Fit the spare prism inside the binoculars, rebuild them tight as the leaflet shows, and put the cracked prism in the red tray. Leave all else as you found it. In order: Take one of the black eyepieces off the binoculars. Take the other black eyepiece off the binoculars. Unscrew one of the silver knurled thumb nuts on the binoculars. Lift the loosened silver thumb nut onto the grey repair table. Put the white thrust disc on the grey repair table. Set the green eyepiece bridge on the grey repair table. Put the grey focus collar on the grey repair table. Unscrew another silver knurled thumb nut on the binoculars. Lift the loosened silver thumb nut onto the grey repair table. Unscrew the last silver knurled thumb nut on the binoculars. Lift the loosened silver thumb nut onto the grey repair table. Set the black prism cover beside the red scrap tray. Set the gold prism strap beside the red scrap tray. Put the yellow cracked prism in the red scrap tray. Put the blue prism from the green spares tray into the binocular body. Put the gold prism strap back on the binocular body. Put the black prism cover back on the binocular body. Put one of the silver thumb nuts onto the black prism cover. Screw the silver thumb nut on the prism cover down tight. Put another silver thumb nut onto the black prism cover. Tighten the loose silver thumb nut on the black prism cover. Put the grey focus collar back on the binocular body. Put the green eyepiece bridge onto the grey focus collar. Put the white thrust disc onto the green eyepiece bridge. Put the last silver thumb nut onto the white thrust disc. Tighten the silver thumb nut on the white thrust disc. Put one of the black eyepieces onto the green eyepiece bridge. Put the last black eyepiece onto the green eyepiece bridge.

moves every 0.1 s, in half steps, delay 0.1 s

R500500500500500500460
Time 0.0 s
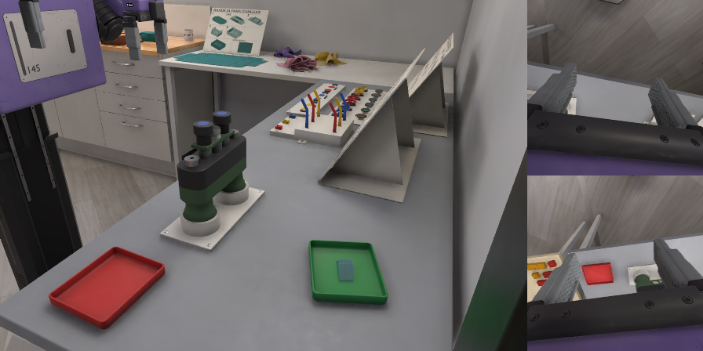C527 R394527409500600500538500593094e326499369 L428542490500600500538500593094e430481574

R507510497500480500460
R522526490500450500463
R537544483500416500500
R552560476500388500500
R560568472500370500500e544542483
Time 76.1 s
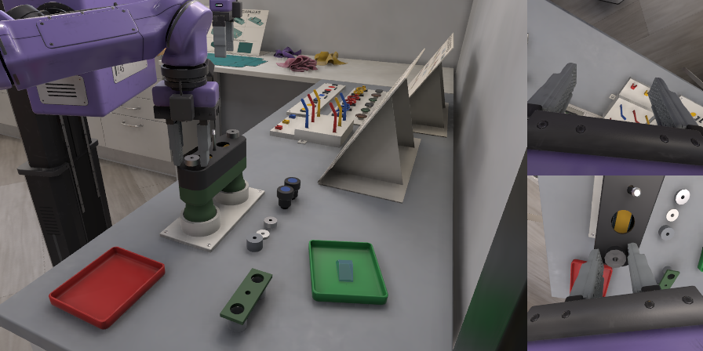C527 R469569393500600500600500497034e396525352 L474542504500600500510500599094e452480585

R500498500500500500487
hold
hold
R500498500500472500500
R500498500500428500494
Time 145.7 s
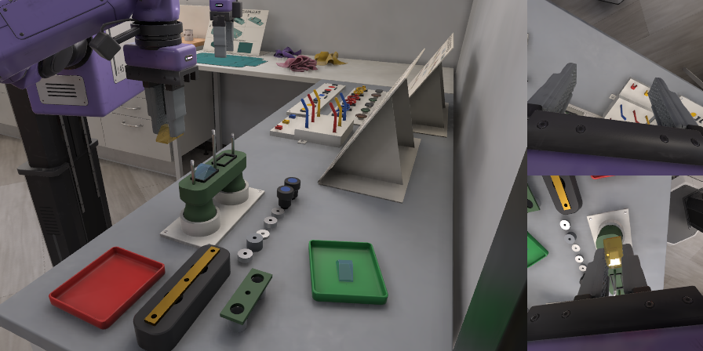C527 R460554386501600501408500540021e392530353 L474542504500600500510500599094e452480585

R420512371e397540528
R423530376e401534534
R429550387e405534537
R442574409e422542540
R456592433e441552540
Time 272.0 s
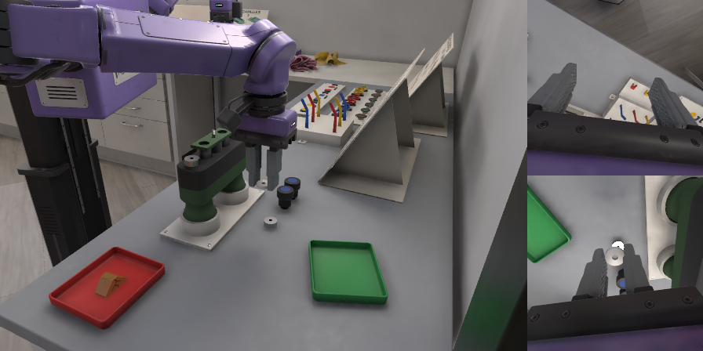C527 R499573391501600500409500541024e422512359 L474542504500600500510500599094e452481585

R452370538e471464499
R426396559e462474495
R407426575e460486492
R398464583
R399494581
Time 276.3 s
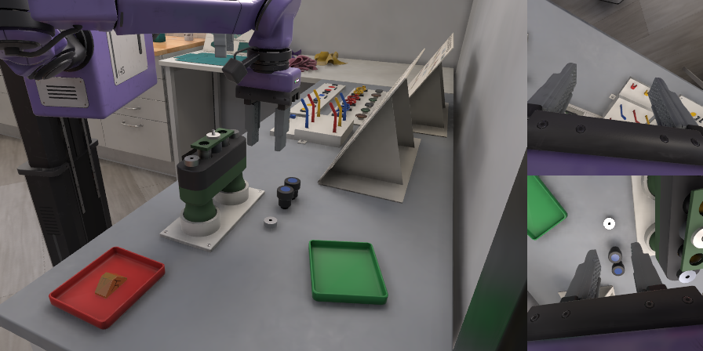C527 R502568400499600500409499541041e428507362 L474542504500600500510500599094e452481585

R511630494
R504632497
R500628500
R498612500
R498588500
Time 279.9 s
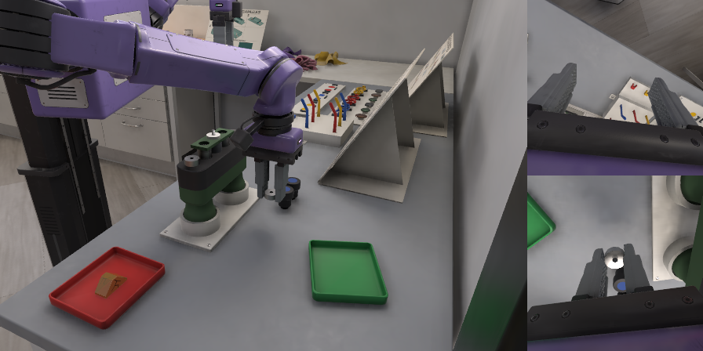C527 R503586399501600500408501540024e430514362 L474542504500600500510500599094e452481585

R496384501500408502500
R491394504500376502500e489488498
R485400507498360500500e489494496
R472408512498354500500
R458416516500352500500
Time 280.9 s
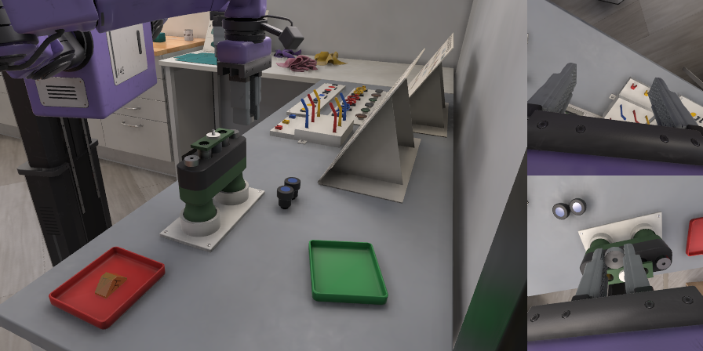C527 R489552405501600500473500404024e420511358 L474542504500600500510500599094e452481585

R415510533498354502500
R434526527500370502500
R457540519500392502500
R478534510500426502500
hold
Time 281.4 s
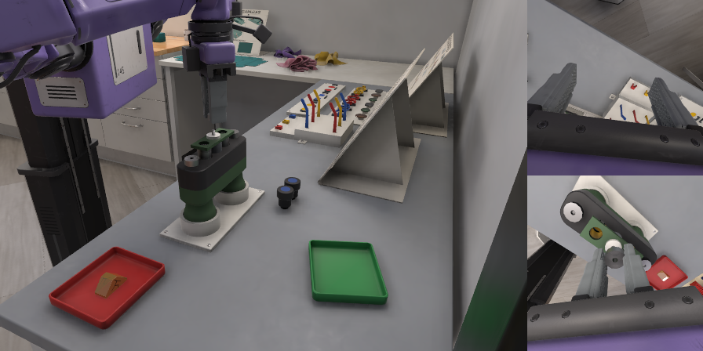C527 R477556409500600500548500412024e415516356 L473542504500600500510500599094e452481585

hold
hold
hold
R500500500
hold
R500502500
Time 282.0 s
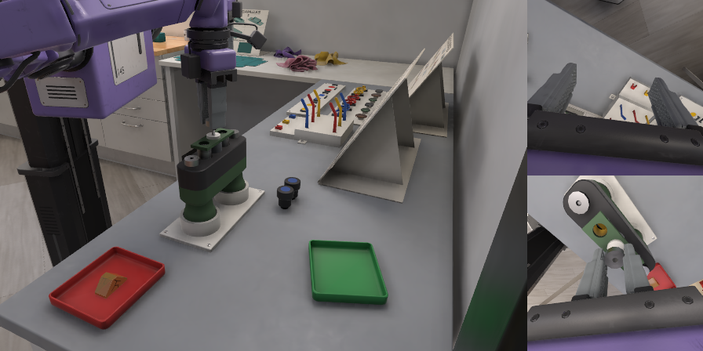C527 R476558409500600500559500419024e414517355 L474542504500600500510500599094e452481585

R500504500
R500506500
R500508500
R500510500
R500512500
R500512500
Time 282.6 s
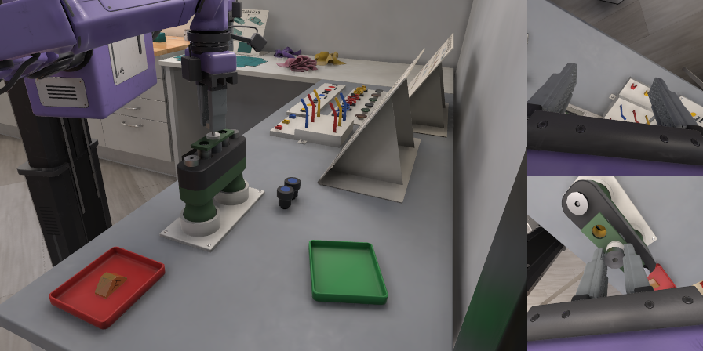C527 R476559409500600500559500419024e414517355 L474542504500600500510500599094e452481585

R500510500
R500508500
hold
hold
hold
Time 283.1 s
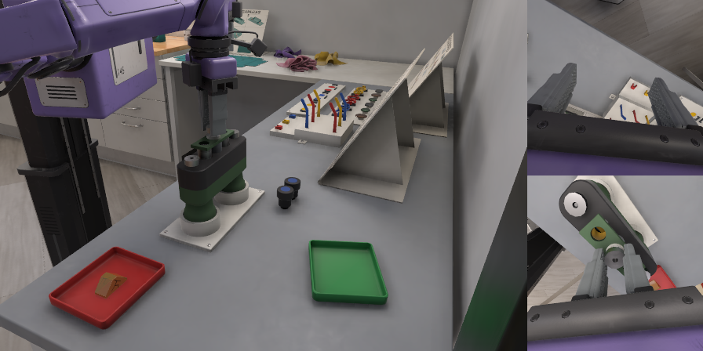C527 R476561409500600500558500419024e414518355 L474542504500600500510500599094e452481585

R500500500500544500500
R500500500500586500500
R500500500500624500500
R500500500500640500500e498494500
R500500500500646500500
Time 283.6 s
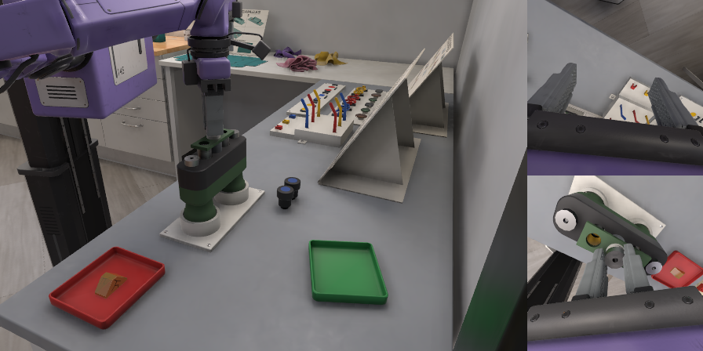C527 R476561409500600500520500402024e413517355 L474542504500600500510500599094e452481585

R500500500500646500500
R500500500500648500500
R500500500500648500500
R500500500500648500500
R500500500500648500500e498494500
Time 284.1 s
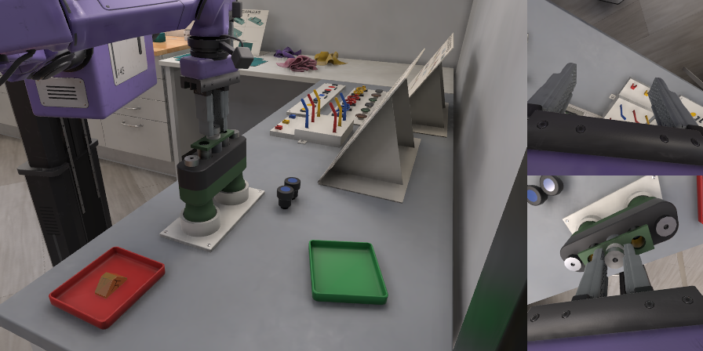C527 R476561409500600500431500427024e413515355 L474542504500600500510500599094e452481585

R500500500500648500500
R500500500500648500500
R500500500500648500500
R500500500500648500500
R500500500500648500500
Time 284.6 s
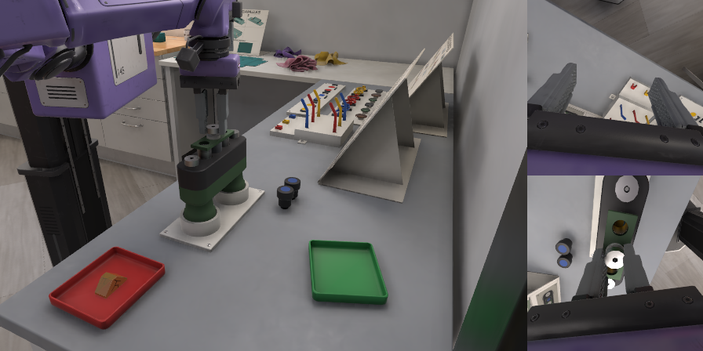C527 R476561409500600500403500525024e412513355 L474542504500600500510500599094e452481585

R500500500500648500500e498490502
R500500500500648500500
R500500500500648500500
R500500500500650500500
R500500500500650500500e498488502
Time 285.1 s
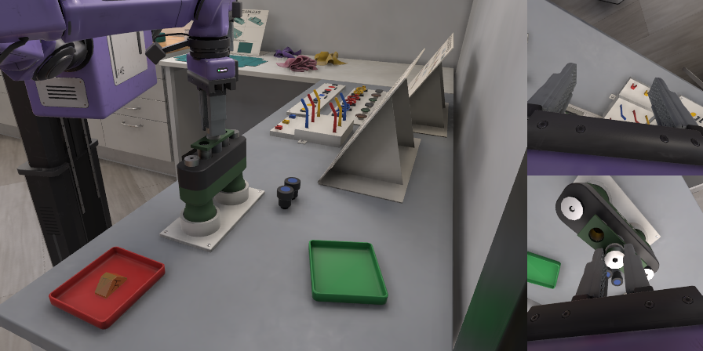C527 R476561409500600500466500594024e412510356 L474542504500600500510500599094e452481585

R500500500500650500500
R500500500500648500500
R500500500500648500500
R500500500500648500500e497482505
R500500500500648500500
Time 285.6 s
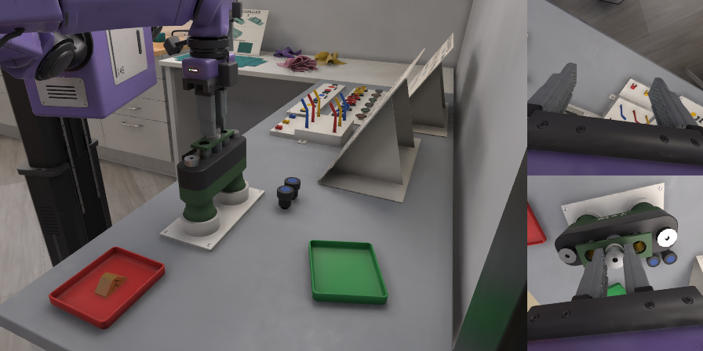C527 R476561409500600500551500586024e411508356 L474542504500600500510500599094e452481585

R500498500500642500500
R500498500500606500500
R500500500500564500510
hold
hold
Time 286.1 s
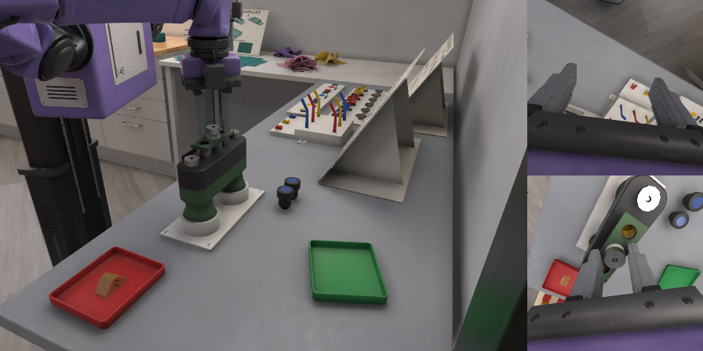C527 R477561409500600500596500529034e411504357 L474542504500600500510500599094e452481585

hold
R500500500500494500500
R498500500500454500500e503518495
R498498500500410500500
R498500500500372500500
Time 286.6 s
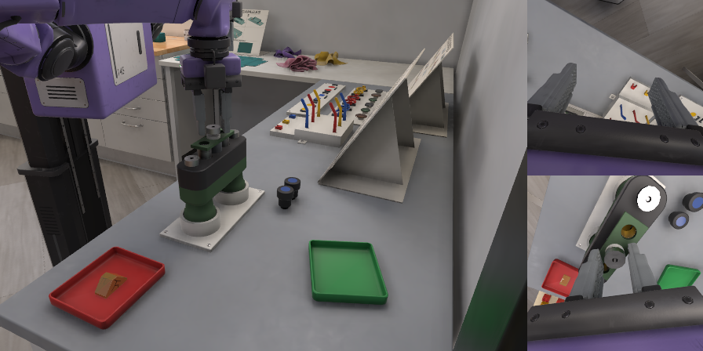C527 R476561409500600500593500537034e411505357 L474542504500600500510500599094e452481585

R500500500500354500500
R500500500500346500500
R500500500500344500500
R500500500500344500500e503520495
R500500500500344500500
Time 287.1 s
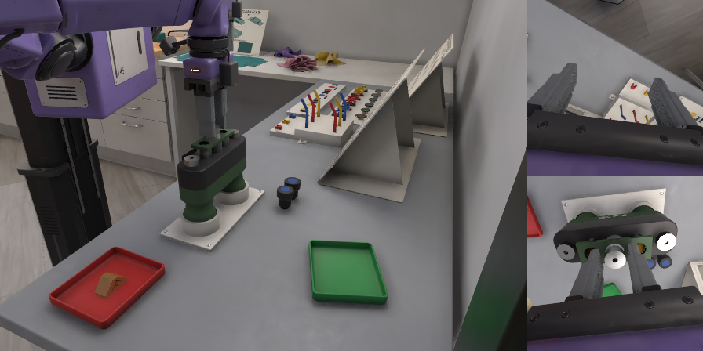C527 R476561409501600500524500597034e411508356 L474542504500600500510500599094e452481585

R500500500500344500500
R500500500500344500500
R500500500498344500500
R500498500498342500500e506516497
R500500500498342500500
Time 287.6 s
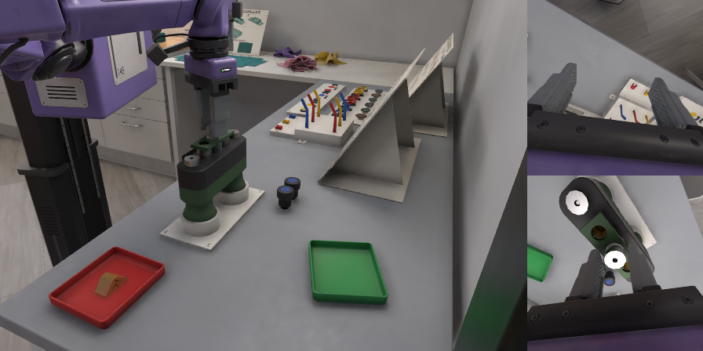C527 R476561409500600500423500563034e412512356 L474542504500600500510500599094e452481585

R500500500500342500500
R500500500500344500500
R500500500500344500500
R500500500500344500500
R500500500500344500500
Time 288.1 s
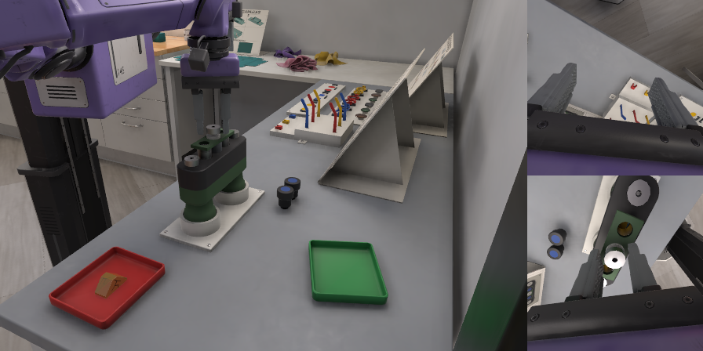C527 R476561409500600500403500476034e413514355 L474542504500600500510500599094e452481585

R500500500500344500500e502514498
R500500500500344500500
R500500500500342500500
R500500500500342500500
R500500500500342500500
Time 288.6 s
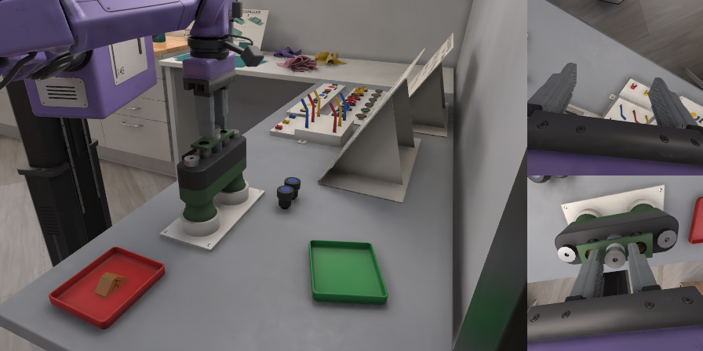C527 R476561409500600500480500402034e413516355 L474542504500600500510500599094e452481585

R500500500500344500500
R500500500500344500500e502516498
R500500500500344500500
R500500500500344500500
R500500500500350500500
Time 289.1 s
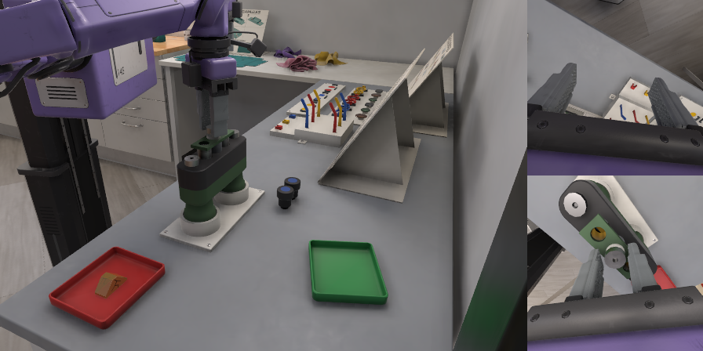C527 R476561409500600500566500425034e414518355 L474542504500600500510500599094e452481585

R498500500500388500500
hold
hold
hold
hold
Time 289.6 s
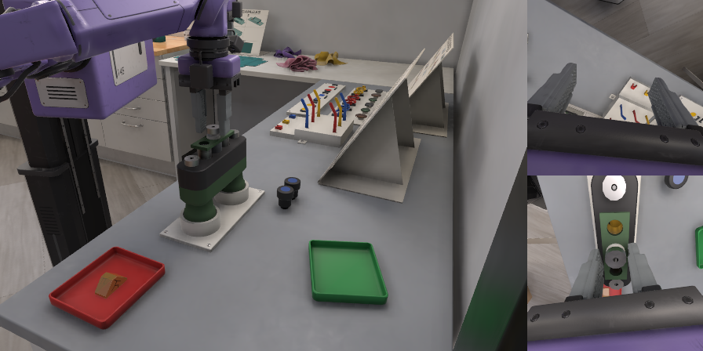C527 R476561409500600500597500475034e414519355 L474542504500600500510500599094e452481585

hold
hold
R500500500500500500487
hold
hold
hold
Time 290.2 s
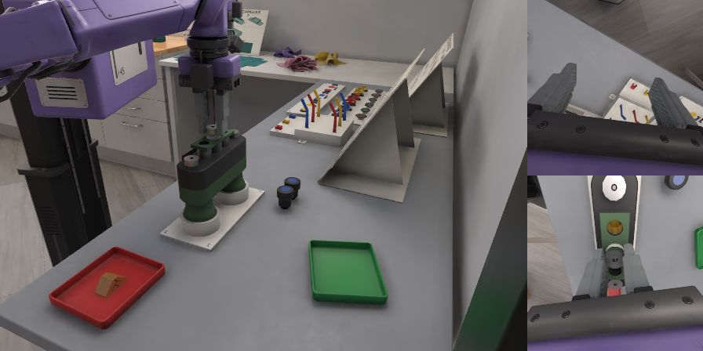C527 R476561409500600500597500475024e414519355 L474542504500600500510500599094e452481585

R500500500500524500496
R500500500500568500500
R500500500500610500500
R500500500500638500500
R500498500500650500500e500496500
R500498500500654500500
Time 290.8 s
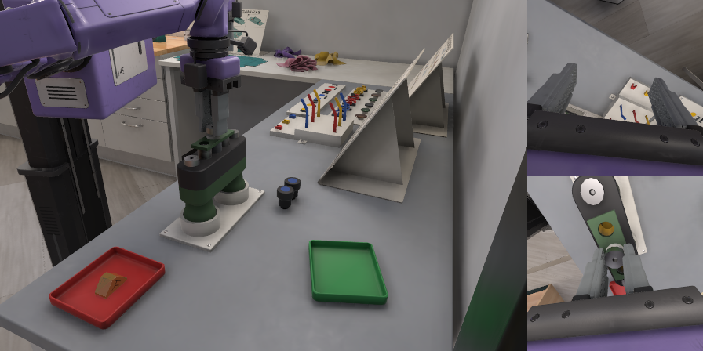C527 R476561409500600500570500429024e414518355 L474542504500600500510500599094e452481585

R500498500500656500500
R500498500500658500500
R500498500500658500500
R500498500500658500500
R500498500500656500500
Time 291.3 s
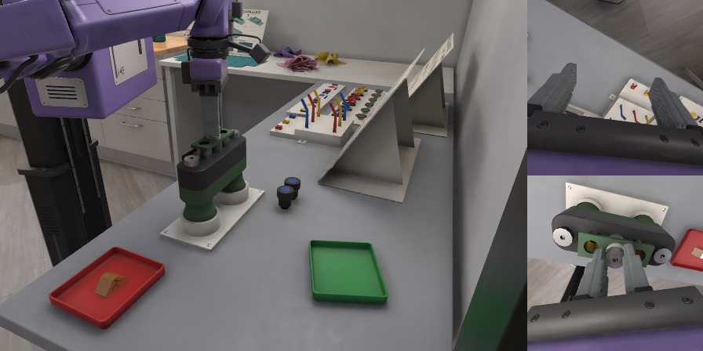C527 R476561409500600500486500401024e413517355 L474542504500600500510500599094e452481585

R500498500500656500500
R500498500500656500500e498494500
R500498500500658500500
R500498498500658500500
R500498498500658500500
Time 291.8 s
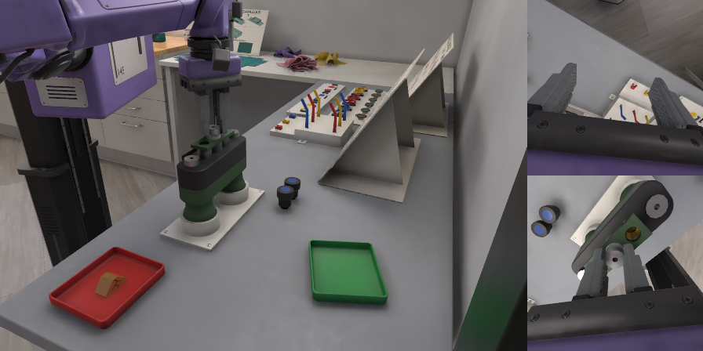C527 R476561409500600500404500471024e413514355 L474542504500600500510500599094e452481585

R500498498500656500500
R500498500500656500500
R500498500500656500500
R500498500500658500500e498488502
R500498500500658500500
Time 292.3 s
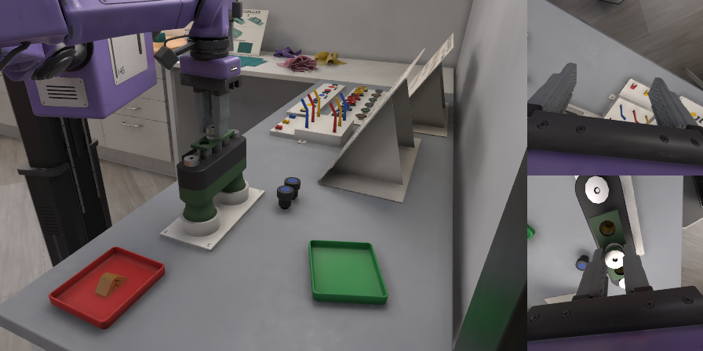C527 R477561409500600500425500567024e412511356 L474542504500600500510500599094e452481585

R498498500500656502500
R498498500500656502500
R498498500500656502500e496488501
R498498500500658500500
R498498500500658500500
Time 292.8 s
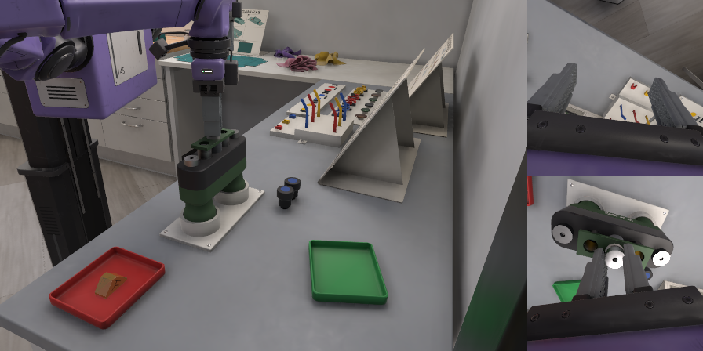C527 R477561409500600500508500600024e411509356 L474542504500600500510500599094e452481585

R498498500500658500500
R498498500500656500500
R500498500500632500500
R500498500500588500500e498490502
R500498500500546500510
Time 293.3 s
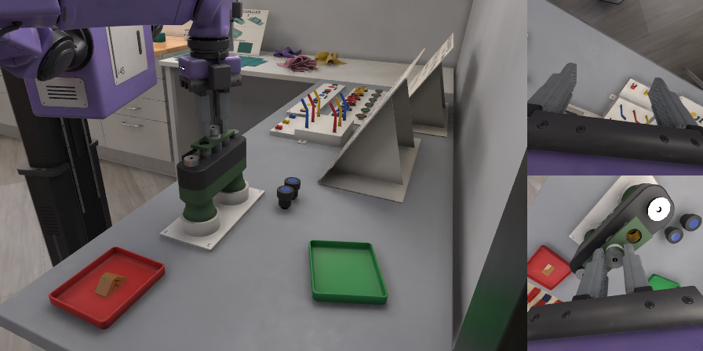C527 R476561409500600500589500546024e411506357 L474542504500600500510500599094e452481585

hold
hold
hold
R500500500500476500500
R500500500500432500500
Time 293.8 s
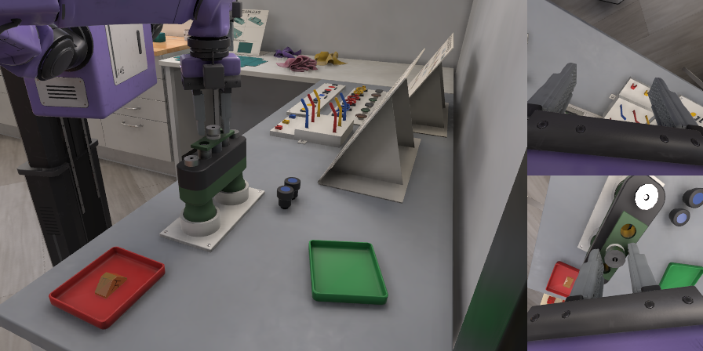C527 R476561409500600500596500527034e411505357 L474542504500600500510500599094e452481585

R500500500500388500500
R500500500500360500500
R498500500500350500500e506520497
R500500500500346500500
R500500500500344500500
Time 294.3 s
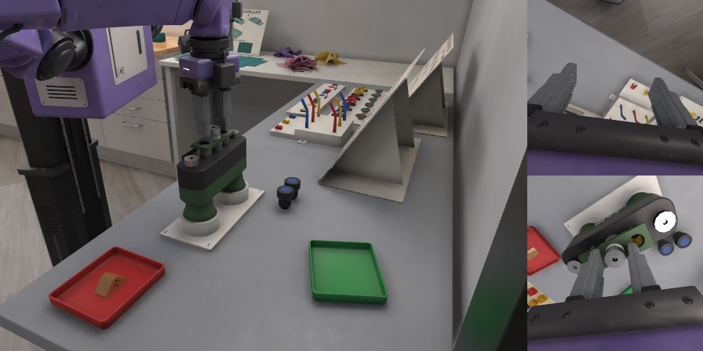C527 R476561409500600500552500585034e411508356 L474542504500600500510500599094e452481585

R500500500500344500500
R500498500500344500500e506520497
R500500500500344500500
R500500500500342500500
R500500500500342500500
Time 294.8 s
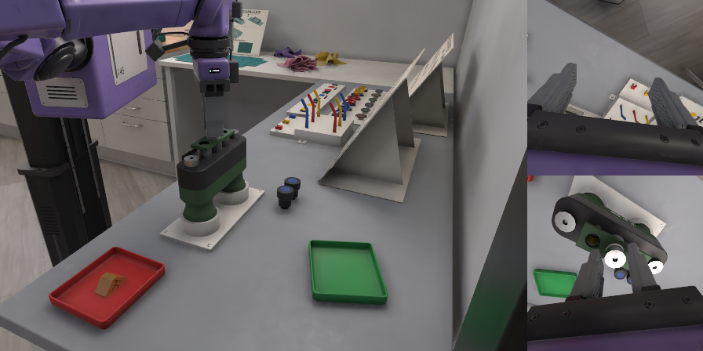C527 R476561409500600500455500589034e412512356 L474542504500600500510500599094e452481585

R500500500500342500500
R500500500500344500500
R500500500500344500500
R500500500500344500500e504516497
R500500500500344498500
